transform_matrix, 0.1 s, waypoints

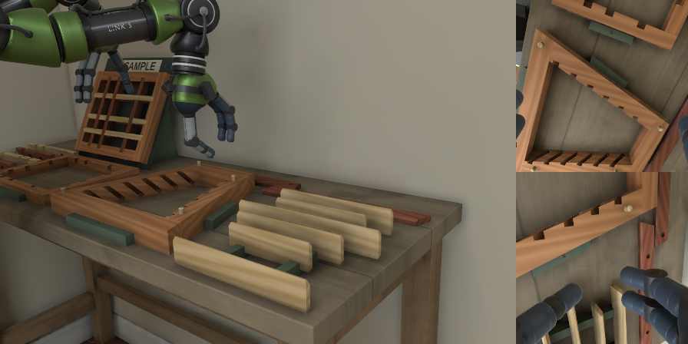R 345 -378 159, 44 -9 -89, 87 -19 45, 32, tips 0 -26 145, 12 24 147, -12 24 147. L 394 -69 247, 0 0 -100, 100 3 0, 126, tips 0 75 145, 12 -74 147, -12 -74 147. Base. Camera -451 -883 356, 85 45 -27, 45 -89 -5
right matrix: 0.210 0.873 0.440 0.345 0.978 -0.190 -0.090 -0.378 0.005 0.449 -0.894 0.159; gripper: 0.032; thumb: 0.000 -0.026 0.145; index: 0.012 0.024 0.147; middle: -0.012 0.024 0.147
left matrix: -0.032 0.999 0.004 0.394 0.999 0.032 0.001 -0.069 0.001 0.004 -1.000 0.247; gripper: 0.126; thumb: 0.000 0.075 0.145; index: 0.012 -0.074 0.147; middle: -0.012 -0.074 0.147
base: 0.000 0.000 0.000

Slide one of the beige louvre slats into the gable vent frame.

right matrix: 0.217 0.941 0.258 0.275 0.976 -0.207 -0.065 -0.444 -0.008 0.266 -0.964 0.126; gripper: 0.019; thumb: 0.000 -0.021 0.144; index: 0.012 0.020 0.145; middle: -0.012 0.020 0.145
left matrix: -0.040 0.999 -0.003 0.393 0.999 0.040 -0.002 -0.070 -0.002 -0.003 -1.000 0.247
